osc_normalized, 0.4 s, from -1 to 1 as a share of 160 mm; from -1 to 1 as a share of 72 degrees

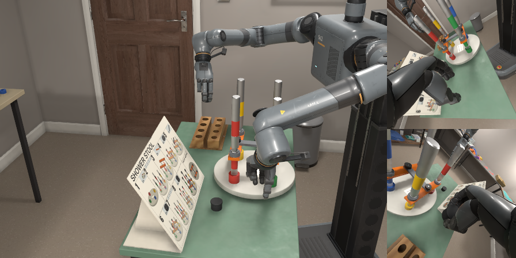R 541 -153 292, 1 -1 -100, 15 99 -1, 31, tips 17 22 123, 26 70 125, 6 70 125, -14 43 56. L 480 400 232, 0 0 -100, -1 100 0, 49, tips 17 -14 124, 26 -79 125, 6 -80 124, -13 -41 67. Base. Camera 800 1314 916, -12 -88 -46, -99 15 -3

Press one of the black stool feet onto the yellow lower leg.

[-0.283, 0.165, 0.478, 0.000, -0.001, 0.059, 0.66, -0.006, -0.008, 0.003, 0.000, 0.000, 0.000, 0.000, 0.000, 0.000, 0.000, 0.000, 0.000, 0.000, 0.000, 0.000, 0.000, 0.000, 0.000, -0.02, 0.000, 0.000, 0.000, 0.000, 0.000, 0.000, 0.000, 0.000, 0.000, 0.000, 0.000, 0.000, 0.000, 0.000, 0.000]
